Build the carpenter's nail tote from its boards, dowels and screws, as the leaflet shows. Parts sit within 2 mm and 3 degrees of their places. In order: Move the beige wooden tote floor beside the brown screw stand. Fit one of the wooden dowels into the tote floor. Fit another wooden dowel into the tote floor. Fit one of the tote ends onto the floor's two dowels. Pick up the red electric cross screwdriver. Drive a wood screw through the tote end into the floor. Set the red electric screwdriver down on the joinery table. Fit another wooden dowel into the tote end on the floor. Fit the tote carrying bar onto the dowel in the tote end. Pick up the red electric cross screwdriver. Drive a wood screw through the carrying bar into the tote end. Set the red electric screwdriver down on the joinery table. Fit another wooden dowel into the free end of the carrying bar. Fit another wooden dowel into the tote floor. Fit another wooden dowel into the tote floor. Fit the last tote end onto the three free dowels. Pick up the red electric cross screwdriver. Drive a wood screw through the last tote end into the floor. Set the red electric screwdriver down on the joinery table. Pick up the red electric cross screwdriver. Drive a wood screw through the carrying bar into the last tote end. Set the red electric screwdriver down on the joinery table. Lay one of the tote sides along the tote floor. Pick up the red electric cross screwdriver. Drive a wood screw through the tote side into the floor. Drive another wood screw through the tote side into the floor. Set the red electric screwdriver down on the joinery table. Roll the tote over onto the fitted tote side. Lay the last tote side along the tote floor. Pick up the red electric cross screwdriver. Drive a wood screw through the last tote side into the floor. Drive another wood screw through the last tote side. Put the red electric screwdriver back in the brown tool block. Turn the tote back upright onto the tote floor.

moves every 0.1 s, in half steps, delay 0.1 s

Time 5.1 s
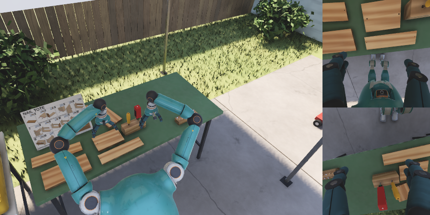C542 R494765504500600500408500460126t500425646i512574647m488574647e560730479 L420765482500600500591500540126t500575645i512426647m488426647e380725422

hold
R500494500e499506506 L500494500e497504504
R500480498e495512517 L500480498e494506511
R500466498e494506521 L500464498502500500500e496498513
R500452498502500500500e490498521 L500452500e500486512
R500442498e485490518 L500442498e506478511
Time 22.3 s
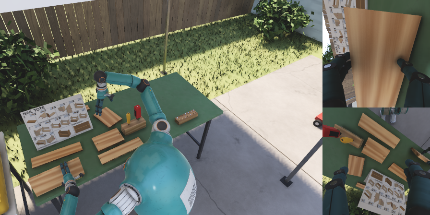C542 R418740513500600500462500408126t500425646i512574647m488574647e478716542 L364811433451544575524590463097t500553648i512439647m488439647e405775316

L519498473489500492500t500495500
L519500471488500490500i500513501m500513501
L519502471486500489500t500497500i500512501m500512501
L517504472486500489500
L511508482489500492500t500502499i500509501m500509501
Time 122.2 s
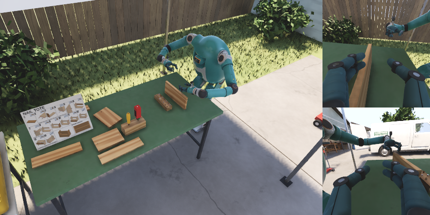C542 R545786712561500421421500439028t500477646i512522647m488522647e530796830 L560787644440526576579500562050t500534646i512467647m488467647e664777627

B485461500
B485462501
B485463501
B485464501
B486465500
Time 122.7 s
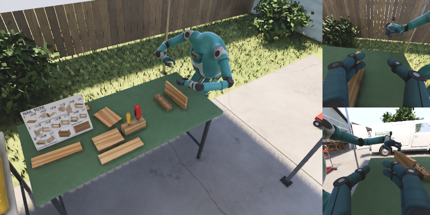C542 R540786733561500421421500439028t500477646i512522647m488522647e525796851 L556787666440526576578500562050t500534646i512467647m488467647e660777649

B487466500
B488468500
B489471501
B490474501
B491477500
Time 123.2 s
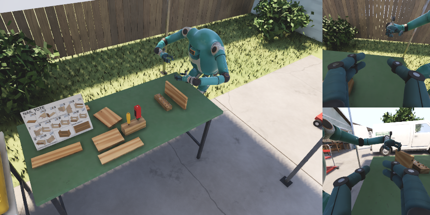C542 R536786751561500421421500439028t500477646i512522647m488522647e521796869 L552787683440526576578500562050t500534646i512467647m488467647e657777666

B492480500
B493483500
B494486500
B496490500
B498494500
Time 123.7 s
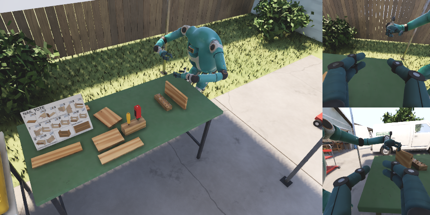C542 R535786760561500421421500439028t500477646i512522647m488522647e519796878 L551787692440526576578500562050t500534646i512467647m488467647e655777675

B499497500
B500498502
B500497506
B500494510
B500491514
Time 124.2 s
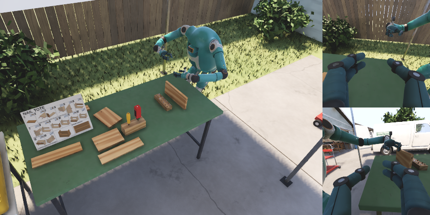C542 R535786760562500422422500438028t500477646i512522647m488522647e517796878 L552787692439526575577500563050t500534646i512467647m488467647e656777677

B500489519
B500486523
B500484527
B500481532
B501479536
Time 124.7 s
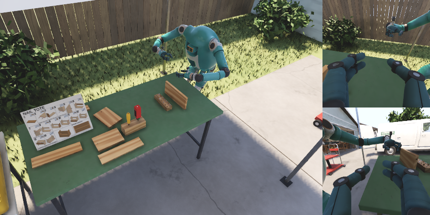C542 R535786758569500428428500431028t500477646i512522647m488522647e507796874 L558787692432526569571500570050t500534646i512467647m488467647e664777687

B501477539
B501475543
B501472546
B501470549
B502469552
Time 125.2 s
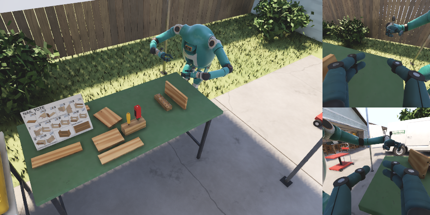C542 R536786755580500440440500420028t500477646i512522647m488522647e490796864 L570787694422526557559500581050t500534646i512467647m488467647e675777706

B502468556
B502466558
B502464560
R500500502 B502463562
B502462564
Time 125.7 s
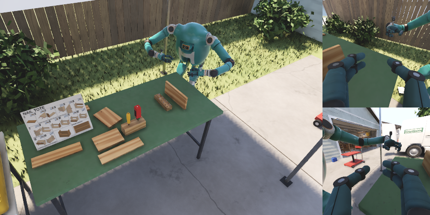C542 R539786751591500460460500409028t500477646i512522647m488522647e469796847 L585787699411526538539500592050t500534646i512467647m488467647e685777734

B502462565
B502461566
B503461567
B503460567
B502460567
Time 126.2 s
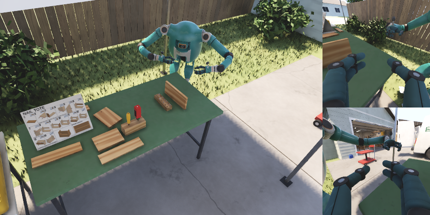C542 R543786747599500484484500401028t500477646i512522647m488522647e452796823 L601787708404526515515500599050t500534646i512467647m488467647e689777766

B502460568
B503460567
B503461566
B502461566
B502462565
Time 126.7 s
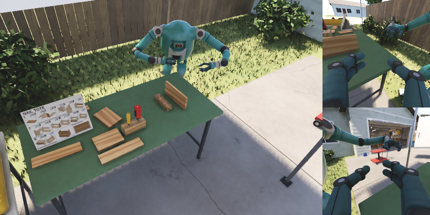C542 R548787744600500509509500400028t500477646i512522647m488522647e440796795 L613787721404526490490500599050t500534646i512467647m488467647e684777799

B502463563
B502464560
B502465558
B502467556
B502469554
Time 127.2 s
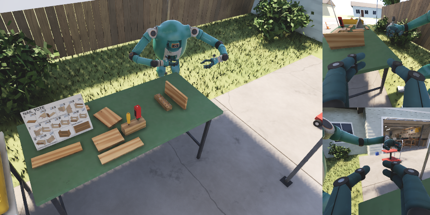C542 R553786743595500531531500405028t500477646i512522647m488522647e436796768 L622787735409526469468500595050t500534646i512467647m488467647e673777827

B501470551
B501472548
B501474544
B501476541
B501478537
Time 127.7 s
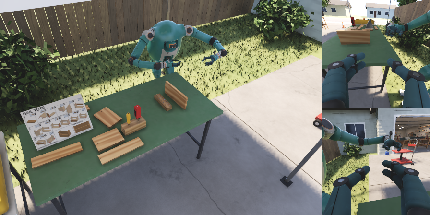C542 R557786742588500547547500412028t500477646i512522647m488522647e438796747 L626787747415526453452500587050t500534646i512467647m488467647e660777847

B500480533
B500482529
B500485525
B501488521
B500491516
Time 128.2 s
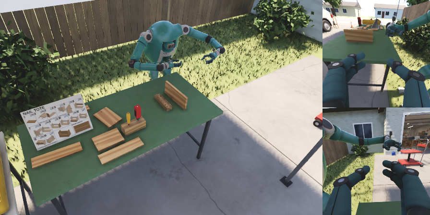C542 R559786742583500556556500417028t500477646i512522647m488522647e440796734 L627787754421526445443500582050t500534646i512467647m488467647e651777857

B500493511
B500496507
hold
B500499501
B500498499
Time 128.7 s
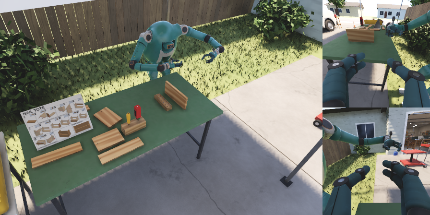C542 R560787742581500558558500419028t500477646i512522647m488522647e441796731 L628787756422526443441500581050t500534646i512467647m488467647e648777859

B501496499
B501494499
B501492499
B501491498
B502489498
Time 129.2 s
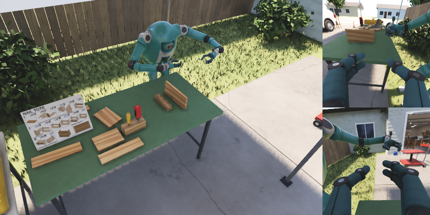C542 R556786740582500558558500418028t500477646i512522647m488522647e438796730 L625787753422526443441500581050t500534646i512467647m488467647e646777857

B502488498
B502486497
B502484497
B503483497
B503482497
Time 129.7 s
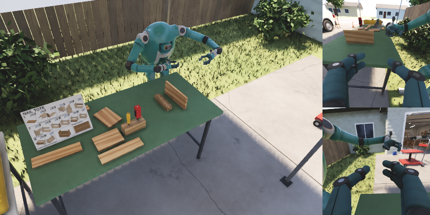C542 R549786735582500557557500418028t500477646i512522647m488522647e431796725 L618787747421526444442500581050t500534646i512467647m488467647e640777850

B503480496
B503479496
B504477496
B504476495
B504475495
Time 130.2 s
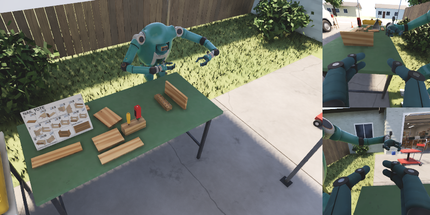C542 R539786726583500556556500417028t500477646i512522647m488522647e420796719 L607787737420526445443500582050t500534646i512467647m488467647e631777840

B504473495
B504472495
B505471494
B505470494
B505468494
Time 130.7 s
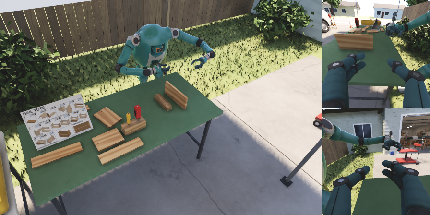C542 R525786716584500554554500416028t500477646i512522647m488522647e406796711 L593787725419526447445500584050t500534646i512467647m488467647e619777828

B505467494
B505466494
B505466493
B505465493
B506464493
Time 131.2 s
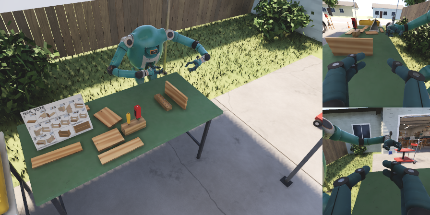C542 R507786704586500552552500414028t500477646i512522647m488522647e388796702 L576787712418526449447500585050t500534646i512467647m488467647e605777813

B506463493
B506462493
B506461493
B506461493
B506461492
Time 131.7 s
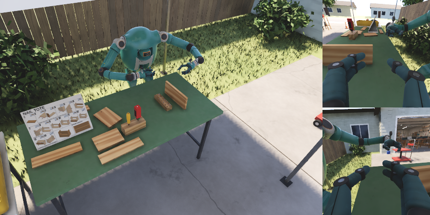C542 R487786690587500550550500413028t500477646i512522647m488522647e368796691 L557787697417526451449500586050t500534646i512467647m488467647e588777798

B506460492
B506460492
B506459492
B506459492
B506459492
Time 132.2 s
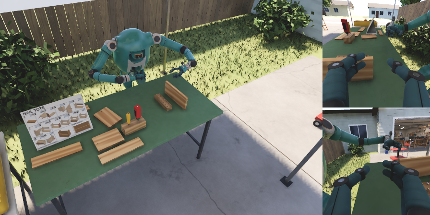C542 R466786677588500547547500412028t500477646i512522647m488522647e347796682 L535787681415526454452500588050t500534646i512467647m488467647e569777781

B506459492
B506459492
B507459493
B507458493
B506458492
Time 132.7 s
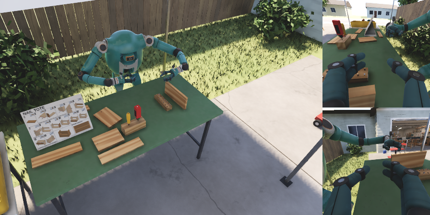C542 R444786664590500544544500410028t500477646i512522647m488522647e325796672 L513787666414526456455500589050t500534646i512467647m488467647e550777765

B506459492
B506460492
B506460492
B506460492
B506460493
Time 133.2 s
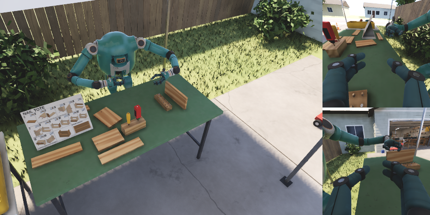C542 R421787652591500542542500409028t500477646i512522647m488522647e303796664 L491787652413526459457500590050t500534646i512467647m488467647e531777750

B506461493
B506462493
B506462492
B506463493
B506464493
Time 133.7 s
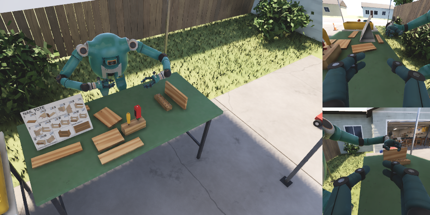C542 R400786641592500539539500408028t500477646i512522647m488522647e282796656 L470787639412526461460500592050t500534646i512467647m488467647e512777736

B505465493
B505466493
B505467494
B505467494
B505468494
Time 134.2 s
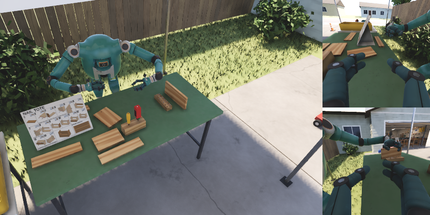C542 R381786632593500537537500407028t500477646i512522647m488522647e263796650 L450787628411526463462500593050t500534646i512467647m488467647e495777724

B505470494
B504471495
B504472495
B504473495
B504475495
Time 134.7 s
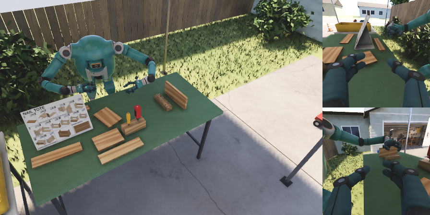C542 R364786625594500535535500406028t500477646i512522647m488522647e247796645 L434787620410526465464500593050t500534646i512467647m488467647e481777714

B504476495
B504477495
B503479496
B503481497
B503482497
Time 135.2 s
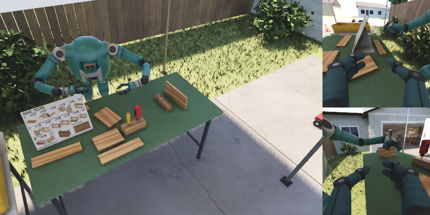C542 R352786619594500533533500406028t500477646i512522647m488522647e235796641 L421787613409526467465500594050t500534646i512467647m488467647e470777707

B503483497
B502485497
B502486497
B502488497
B502490498
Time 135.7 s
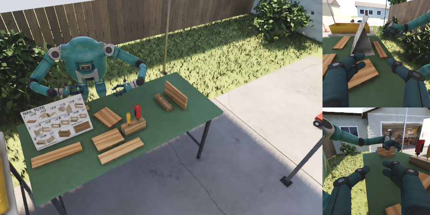C542 R343786616595500532532500405028t500477646i512522647m488522647e227796639 L412787609409526468467500594050t500534646i512467647m488467647e462777702

B501491499
B501493499
B501494499
B501496499
hold
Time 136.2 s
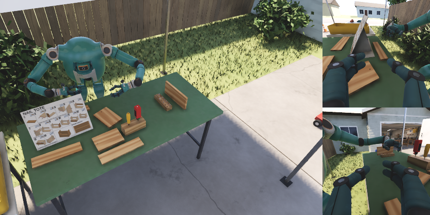C542 R339786614595500532532500405028t500477646i512522647m488522647e223796638 L409787607409526468467500594050t500534646i512467647m488467647e459777700

hold
hold
L498508489498508487500t500506500i500494500m500493500
L492514478496516475500t500515500i500485500m500485500
L491518472495520471500t500522500i500478500m500478500
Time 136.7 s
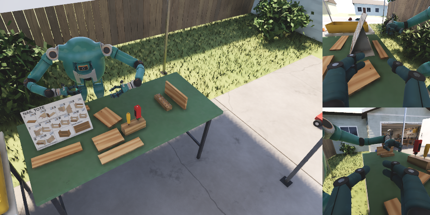C542 R339786614595500532532500405028t500477646i512522647m488522647e223796638 L408789605410533473473504596061t500540646i512462647m488462647e458775695

L490520474497520469500t500525500i500474500m500474500
L490520474497522469500t500522500i500476500m500476500
L490518474495522469500i500483499m500483499
L490518474495520469500t500510499
L490518474495520469500
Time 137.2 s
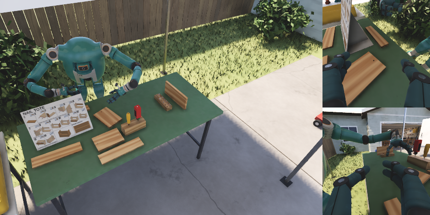C542 R339786614595500532532500405028t500477646i512522647m488522647e223796638 L406795598419557488495512599121t500569646i512430647m488431647e453770679

L490520474495520469500
L488520474495520469500m500499500
L488520474495520469500
L488518474495520469500
L490518474495520469500
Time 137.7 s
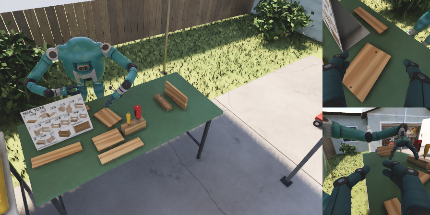C542 R339786614595500532532500405028t500477646i512522647m488522647e223796638 L403801591437578500518514597126t500572645i512430647m488429646e445765665

L490520476495520469500
L488520476495522469500
L488520476495522469500
L488520474495520469500
L488520474495520469500
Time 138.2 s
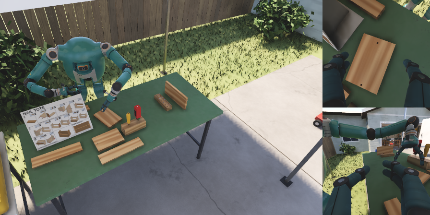C542 R339786614595500532532500405028t500477646i512522647m488522647e223796638 L401806585463593507540509591126t500572645i512430647m488429646e435760654

L488520476495520471500
L488520476495520471500
L488522476495520469500
L488520476495520469500
L490520478495520471500
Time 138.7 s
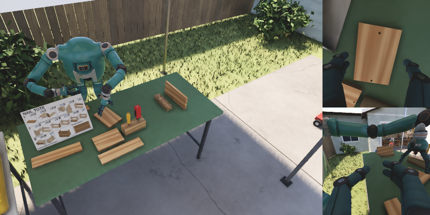C542 R339786614595500532532500405028t500477646i512522647m488522647e223796638 L399812578492599508558499581126t500572645i512430647m488429646e423757645

L491518480495518473500
L494512487497512483500
L497504495
hold
hold
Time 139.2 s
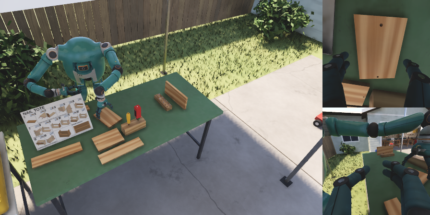C542 R339786614595500532532500405028t500477646i512522647m488522647e223796638 L398815575505600506565492576126t500572645i512430647m488429646e418757643

L504520501e502502500
L508540499
L508550499
L504548501
L502540500
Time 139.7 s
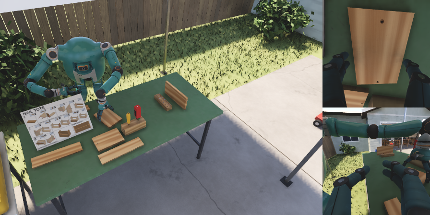C542 R339787614595500532532500405028t500477646i512522647m488522647e223796638 L399824575505600506565492576126t500572645i512430647m488429646e417761643

L500528500
L500522500
L500518500
hold
Lt500497501
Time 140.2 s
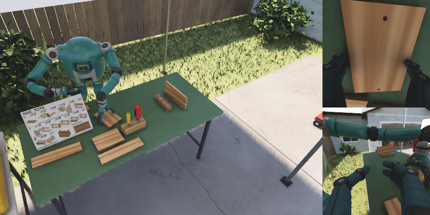C542 R339786614595500532532500405028t500477646i512522647m488522647e223796638 L399828575506600506565491576126t500575644i512430647m488429646e415763643

Lt500496502
L502510500
hold
Lt500492502i500504500m500505500
Lt500485501i500512500m500513500
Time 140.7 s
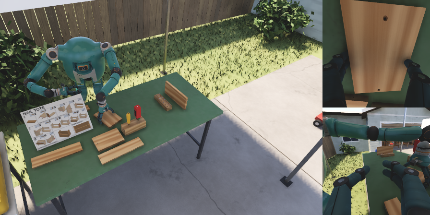C542 R339787614595500532532500405028t500477646i512522647m488522647e223796638 L399828575507600507565490576126t500574645i512430647m488430647e415763642

Lt500491502i500512500m500512500
Lt500497502i500501500m500500501
Lt500491504i500503502m500503502
Lt500484506i500506503m500507503
Lt500481505i500511503m500511502
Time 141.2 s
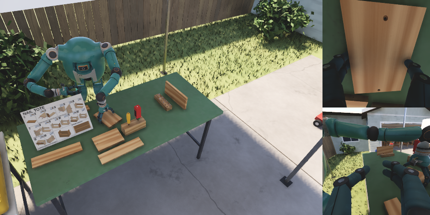C542 R339786614595500532532500405028t500477646i512522647m488522647e223796638 L399828575507600507565490576122t500574644i512435647m488435647e415763642

hold
Lt500481504i500511502m500511502
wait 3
L504500503488498512500
L505490505478498521500
L509486510473500526500
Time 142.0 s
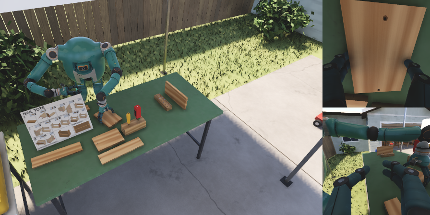C542 R339787614595500532532500405028t500477646i512522647m488522647e223796638 L399827575503600503565496576121t500574644i512435647m488436647e422763646

L509484510471500526500
L510484510471500526500
L510484512471500526500
L510486512471500526500
L512490514473500526500t500482504i500511502m500511502e560512565
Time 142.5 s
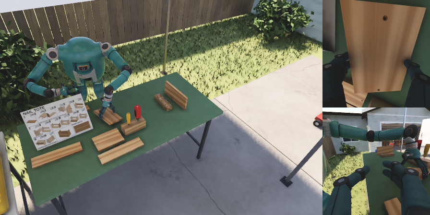C542 R339786614595500532532500405028t500477646i512522647m488522647e223796638 L401821577483596479563527573116t500570645i512437647m488437648e440766660

L514492515473500526500
L513492516471500528500
L515494517471500528500
L515496517473500526500
L515498517473500526500
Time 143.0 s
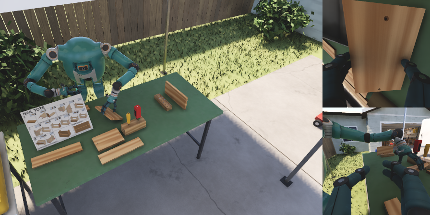C542 R339786614595500532532500405028t500477646i512522647m488522647e223796638 L404816581465584458554555564112t500567646i512438648m488438648e452769677

L515498517471500526500
L515500519471500526500
L515500519473500526500
L515502519473500526500
L515504519473500526500
